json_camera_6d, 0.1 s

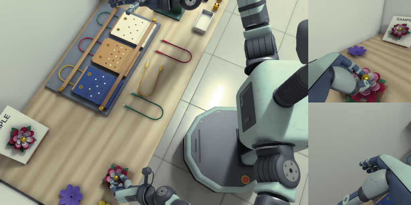R -97 -277 725, -81 51 -29, -57 -60 56, 81, tips 13 -10 103, 18 89 104, 3 90 105, -11 90 102. L -128 262 872, -45 -36 82, 81 -54 21, 4, tips 13 -27 104, 14 -50 106, 6 -38 53, -8 -36 47. Base. Camera 945, 0 -35 -94
{"right": {"position": [-0.097, -0.277, 0.725], "rotation": [-0.116, -0.621, -0.776, -0.573, -0.596, 0.562], "gripper": 0.081, "thumb": [0.013, -0.010, 0.103], "index": [0.018, 0.089, 0.104], "middle": [0.003, 0.090, 0.105], "ring": [-0.011, 0.090, 0.102]}, "left": {"position": [-0.128, 0.262, 0.872], "rotation": [-0.366, -0.758, -0.540, 0.815, -0.541, 0.208], "gripper": 0.004, "thumb": [0.013, -0.027, 0.104], "index": [0.014, -0.050, 0.106], "middle": [0.006, -0.038, 0.053], "ring": [-0.008, -0.036, 0.047]}, "base": [0.000, 0.000, 0.000]}

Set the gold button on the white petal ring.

{"right": {"position": [-0.097, -0.277, 0.725], "rotation": [-0.116, -0.622, -0.775, -0.573, -0.595, 0.563], "gripper": 0.081, "thumb": [0.013, -0.010, 0.103], "index": [0.018, 0.089, 0.104], "middle": [0.003, 0.090, 0.105], "ring": [-0.011, 0.090, 0.102]}, "left": {"position": [-0.128, 0.262, 0.872], "rotation": [-0.366, -0.758, -0.540, 0.815, -0.541, 0.209], "gripper": 0.000, "thumb": [0.014, -0.032, 0.103], "index": [0.015, -0.044, 0.104], "middle": [0.006, -0.038, 0.053], "ring": [-0.008, -0.036, 0.047]}, "base": [0.000, 0.000, 0.000]}
